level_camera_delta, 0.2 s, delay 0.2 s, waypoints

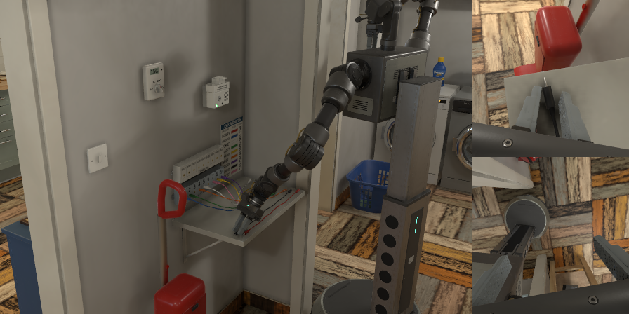R 661 300 2427, 0 100 0, 45 0 89, 110. L 12 950 1781, -52 77 -37, -58 1 82, 25. Base. Camera 966, 0 34 94, 100 0 0

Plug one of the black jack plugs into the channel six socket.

R499500500500501501500 L500502500500501500475 B500500500
